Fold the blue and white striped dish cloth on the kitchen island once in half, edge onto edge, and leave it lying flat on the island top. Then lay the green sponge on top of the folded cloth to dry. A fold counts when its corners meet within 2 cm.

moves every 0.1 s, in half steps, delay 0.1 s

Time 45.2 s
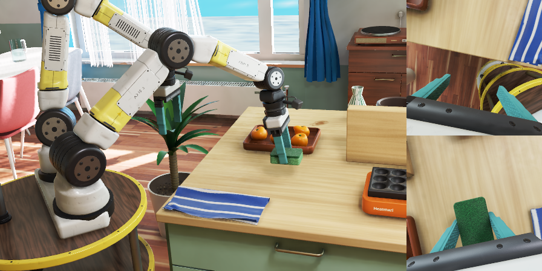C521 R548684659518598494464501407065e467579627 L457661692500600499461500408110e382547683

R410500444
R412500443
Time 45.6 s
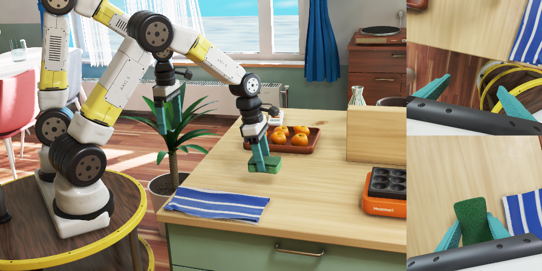C521 R527684645518598494463501407055e452563618 L457661692500600499461500408110e382547683

R412500443
R412500443
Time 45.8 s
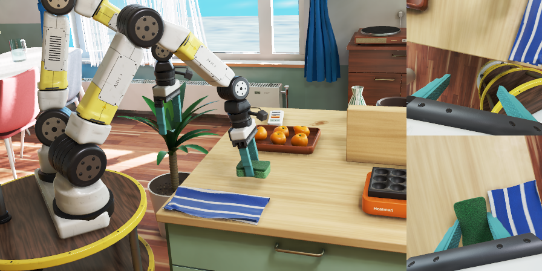C521 R519684641517598494462501407055e449560616 L457661692500600499461500408110e382547683

R414500442498502501500
R413502445
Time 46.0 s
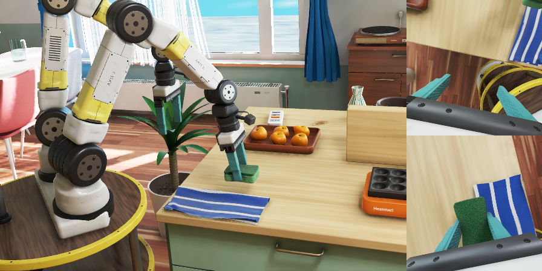C521 R510684634517598494462501407055e443556611 L457661692500600499461500408110e382547683

R416506445
R425520452
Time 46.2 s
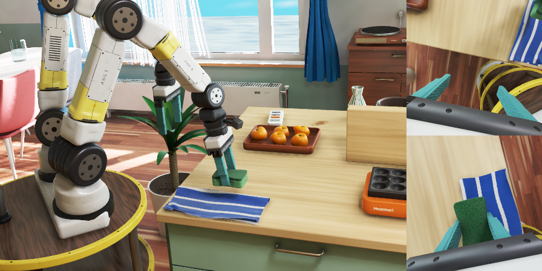C521 R500685629517598494462501408055e438553607 L457661692500600499461500408110e383547683

R441536462
R464546477
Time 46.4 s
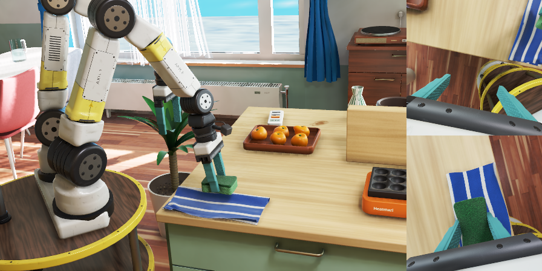C521 R493688624517598494462501408055e434551604 L457661692500600500461500408110e383547683

R487546491500502500500
R497538499
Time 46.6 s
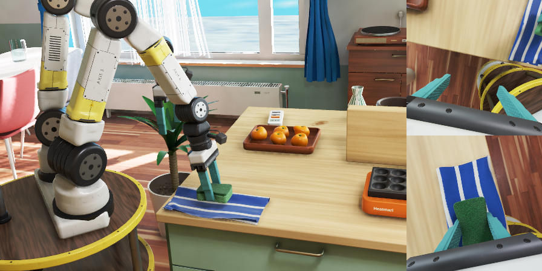C521 R490693622517598493461501408055e435551606 L457661692500600500461500408110e383547683

R497528499
R497514499
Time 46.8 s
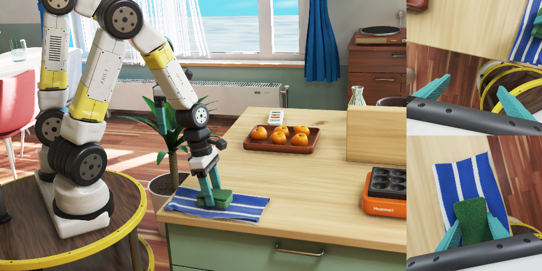C521 R490697622517598493461501408055e438553609 L458661692500600500461500408110e383547683

hold
hold
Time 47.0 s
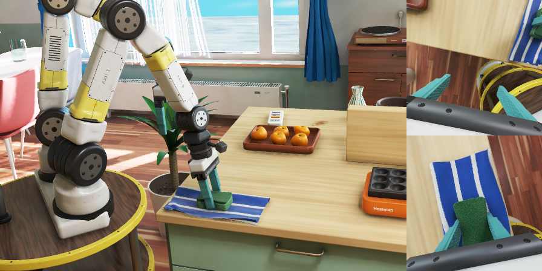C521 R490698622517598493461501408055e439554611 L457661692500600500461500408110e382547683

hold
hold
R500500500
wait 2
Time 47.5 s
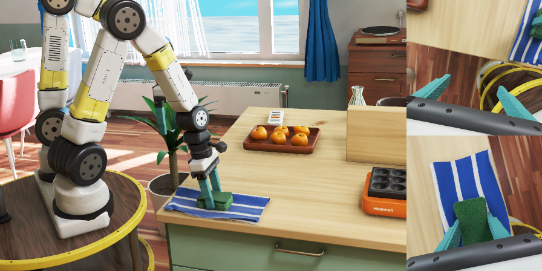C521 R490698622517598493461501408055e439554611 L457661692500600500461500408110e382547683

hold
R500498500500500500522
hold
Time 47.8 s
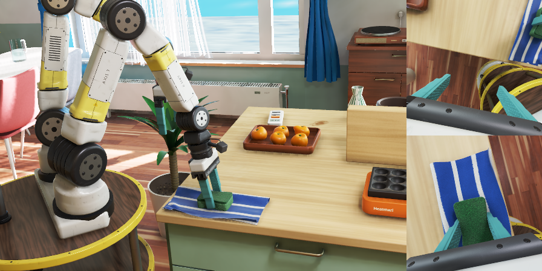C521 R491698622517598493461501408055e439554611 L457661692500600500461500408110e383547683

R497500499
hold
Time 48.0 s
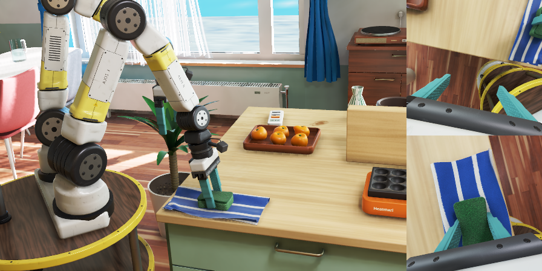C521 R491698622517598493461501408055e439554611 L457661692500600500461500408110e383547683

hold
hold
